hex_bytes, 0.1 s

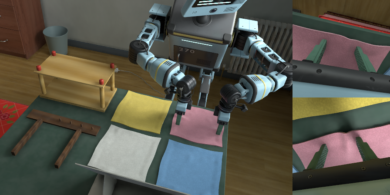R 231 965 998, -1 100 0, 27 0 96, 68. L 422 965 945, 0 100 0, -27 0 -96, 67. Base. Camera 981, 4 65 76, 100 -7 0

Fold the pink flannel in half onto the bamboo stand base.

80080080080080080079A8008027F67F58018017B1800800800
